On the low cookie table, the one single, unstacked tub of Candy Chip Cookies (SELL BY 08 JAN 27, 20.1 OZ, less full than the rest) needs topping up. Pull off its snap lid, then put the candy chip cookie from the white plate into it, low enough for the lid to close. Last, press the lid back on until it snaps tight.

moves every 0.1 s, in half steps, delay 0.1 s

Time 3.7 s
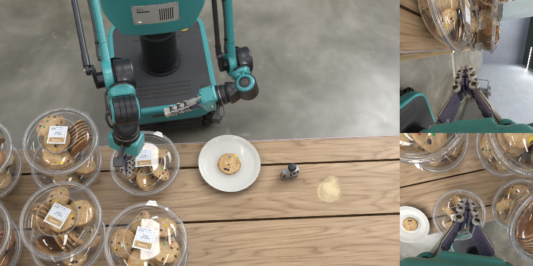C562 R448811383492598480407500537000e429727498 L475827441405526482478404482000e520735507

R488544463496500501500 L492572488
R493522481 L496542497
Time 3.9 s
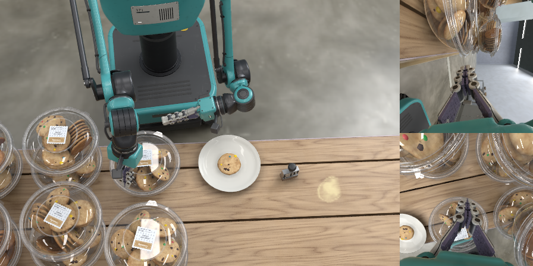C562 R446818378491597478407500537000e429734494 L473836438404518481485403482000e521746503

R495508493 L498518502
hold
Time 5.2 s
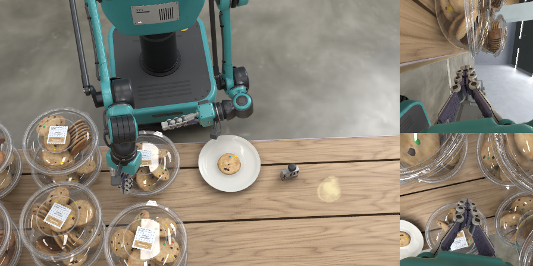C562 R445821375491597477407500537000e429737492 L473841438403517481486403482000e521752502

R495538491 L494512489498492500500
R494556489502500500500 L488514478
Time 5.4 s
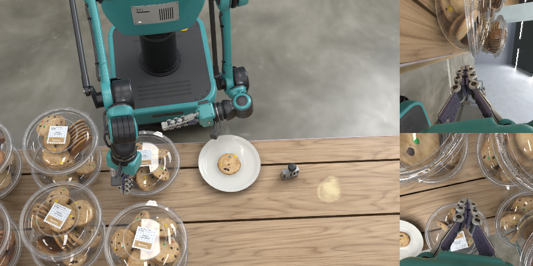C562 R445822375491597477407500537000e429738492 L473842437404517480486402483000e521752501

R495560491 L485508469
R497554495 L485502467
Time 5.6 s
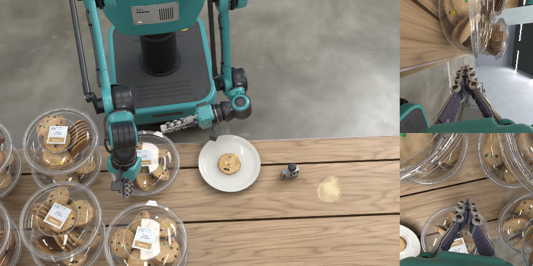C562 R445829373491597478407500537000e429744490 L471843434404517478487402482000e520755501

R498546502 L487498471
R503528509 L490496478
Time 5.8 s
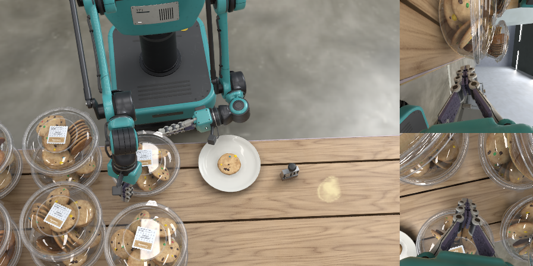C562 R445833373491597478407500537000e429746489 L470844432404517478487402482000e519755500

R505512515 L491496482
R507500519 L493496484
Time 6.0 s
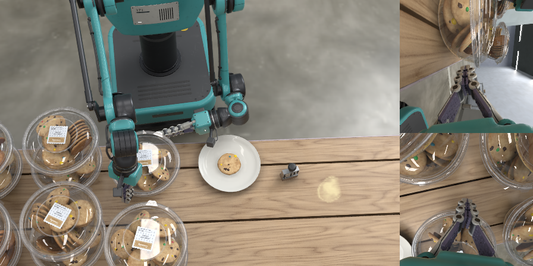C562 R445835374491597478407500537000e429747489 L469844430404517478487402482000e518756500

R506496521 L493496484
R507496519 L493498484
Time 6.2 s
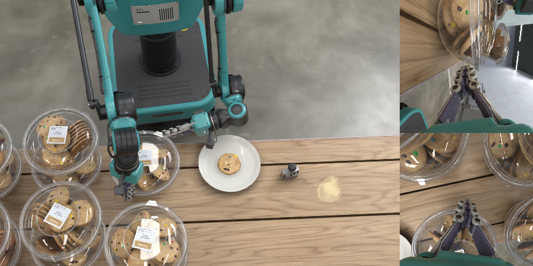C562 R445836375491597478407500537000e429745489 L469843429404517478487402482000e518757500

R508496522 L493496483502498498500
L493494483511498496500
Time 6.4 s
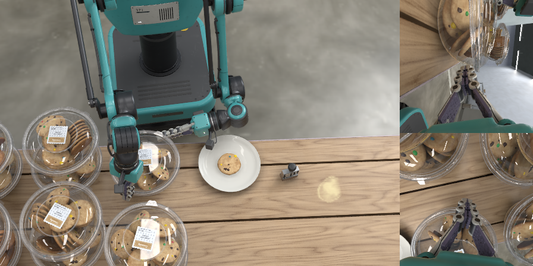C562 R445835376490597477407499537000e429743490 L469844428404517479486403482000e518757500

R513498520 L493492483522496492500
L491492484528496489500
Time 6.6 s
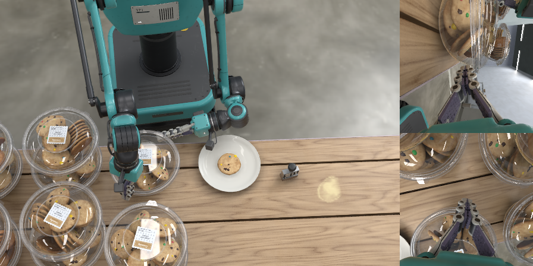C562 R445835376490597476407499537000e429743490 L469843428404519480485403479000e518756500

L490492486531496487500
L490492486528496489500
